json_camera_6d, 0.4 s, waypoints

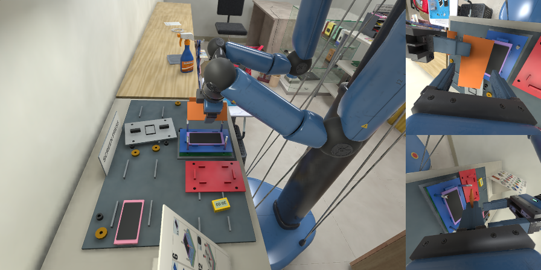R 56 -110 746, 1 98 -21, 9 -21 -97, 3. L 18 -91 700, -9 21 97, 2 98 -21, 81. Base. Camera 593, 6 -73 -68
{"right": {"position": [0.056, -0.110, 0.746], "rotation": [0.996, 0.008, 0.093, 0.093, -0.207, -0.974], "gripper": 0.003}, "left": {"position": [0.018, -0.091, 0.700], "rotation": [0.996, 0.000, 0.094, 0.020, 0.977, -0.212], "gripper": 0.081}, "base": [0.000, 0.000, 0.000]}

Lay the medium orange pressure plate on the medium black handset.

{"right": {"position": [0.057, -0.110, 0.746], "rotation": [0.996, 0.008, 0.094, 0.094, -0.208, -0.974], "gripper": 0.000}, "left": {"position": [0.017, -0.086, 0.724], "rotation": [0.995, 0.007, 0.100, 0.013, 0.979, -0.206], "gripper": 0.081}, "base": [0.000, 0.000, 0.000]}
